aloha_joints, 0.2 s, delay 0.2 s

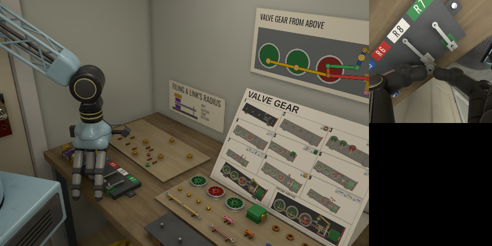R joints -55 61 -62 134 -95 -51 -82, 512 19 49, -1 0 -100, -98 -22 1, 8, tips 0 -17 158, 30 106 170, 0 14 160, -30 106 171. Torso joints 598. Base. Camera -212 -430 612, 87 23 -44, 26 -97 1
[-0.958, 1.066, -1.089, 2.333, -1.667, -0.895, -1.434, 0.05, 0.000, -0.017, 0.158, 0.030, 0.106, 0.170, 0.000, 0.014, 0.160, -0.030, 0.106, 0.171, 0.598, 0.000, 0.000, 0.000]

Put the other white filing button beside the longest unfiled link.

[-0.945, 1.080, -1.067, 2.330, -1.639, -0.887, -1.450, 0.00, 0.000, -0.015, 0.156, 0.030, 0.106, 0.170, 0.000, 0.010, 0.158, -0.030, 0.106, 0.171, 0.598, 0.000, 0.000, 0.000]
